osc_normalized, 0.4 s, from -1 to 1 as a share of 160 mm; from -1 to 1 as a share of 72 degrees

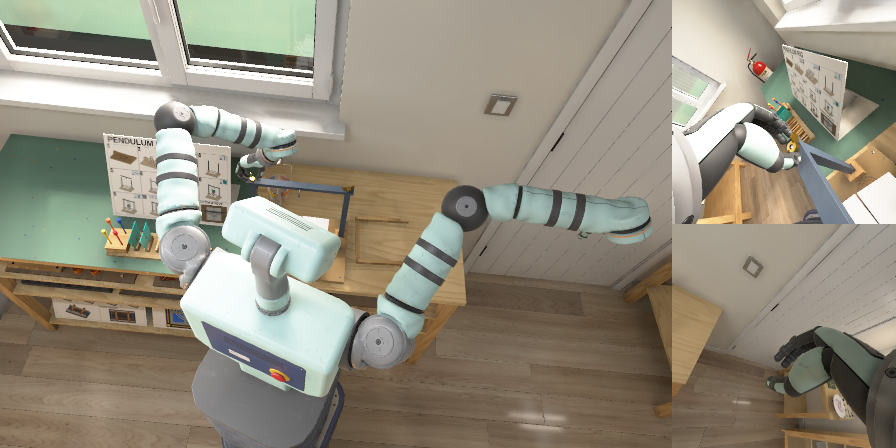R 448 -549 615, 1 0 -100, 99 -12 1, 22, tips 12 22 104, 20 56 105, 5 57 105. L 418 302 346, -1 0 -100, 33 -94 0, 22, tips 12 -22 104, 20 -56 105, 5 -56 105. Base. Camera -322 -206 1486, 52 16 -84, 40 -91 7

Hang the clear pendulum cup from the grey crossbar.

[-0.002, 0.001, 0.001, 0.000, 0.000, 0.000, 0.45, 0.000, 0.000, 0.000, 0.000, 0.000, 0.000, 0.000, 0.000, 0.000, -0.001, 0.000, 0.145, 0.000, 0.000, 0.000, 0.44, 0.000, 0.000, 0.000, 0.000, 0.000, 0.000, 0.000, 0.000, 0.000, 0.000, 0.000, 0.000]
